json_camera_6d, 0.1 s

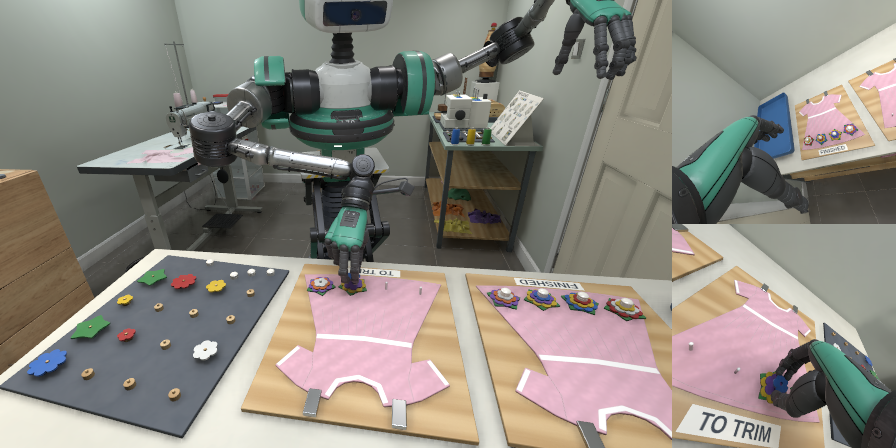R 38 105 713, 2 91 42, -33 41 -85, 22, tips 15 28 124, 24 64 125, 6 65 125, -10 43 56, -22 42 51. L 463 -293 639, 3 89 45, -13 -44 89, 96, tips 15 12 123, 21 -106 124, 4 -106 125, -13 -107 122, -28 -104 102. Base. Camera 1264, -3 -89 -45
{"right": {"position": [0.038, 0.105, 0.713], "rotation": [0.942, 0.121, -0.312, -0.334, 0.405, -0.851], "gripper": 0.022, "thumb": [0.015, 0.028, 0.124], "index": [0.024, 0.064, 0.125], "middle": [0.006, 0.065, 0.125], "ring": [-0.010, 0.043, 0.056], "little": [-0.022, 0.042, 0.051]}, "left": {"position": [0.463, -0.293, 0.639], "rotation": [-0.991, 0.085, -0.099, -0.127, -0.444, 0.887], "gripper": 0.096, "thumb": [0.015, 0.012, 0.123], "index": [0.021, -0.106, 0.124], "middle": [0.004, -0.106, 0.125], "ring": [-0.013, -0.107, 0.122], "little": [-0.028, -0.104, 0.102]}, "base": [0.000, 0.000, 0.000]}

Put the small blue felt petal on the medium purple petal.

{"right": {"position": [0.039, 0.110, 0.714], "rotation": [0.943, 0.119, -0.312, -0.333, 0.405, -0.852], "gripper": 0.007, "thumb": [0.015, 0.035, 0.123], "index": [0.023, 0.061, 0.124], "middle": [0.006, 0.060, 0.123], "ring": [-0.010, 0.044, 0.056], "little": [-0.021, 0.041, 0.051]}, "left": {"position": [0.463, -0.293, 0.639], "rotation": [-0.991, 0.086, -0.099, -0.127, -0.444, 0.887], "gripper": 0.096, "thumb": [0.015, 0.012, 0.123], "index": [0.021, -0.106, 0.124], "middle": [0.004, -0.106, 0.125], "ring": [-0.013, -0.107, 0.122], "little": [-0.028, -0.104, 0.102]}, "base": [0.000, 0.000, 0.000]}
